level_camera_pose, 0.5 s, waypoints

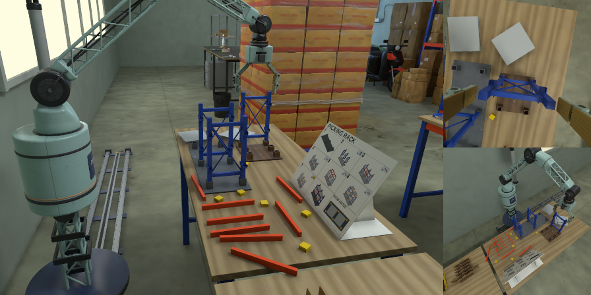R 183 364 1671, 0 100 0, 98 0 21, 176. Base. Camera 658, 0 37 93, 100 -1 0
R546591668500600500598500521176 B500500500

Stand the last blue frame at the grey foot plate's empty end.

R546595668500600500598500520176 B500501500
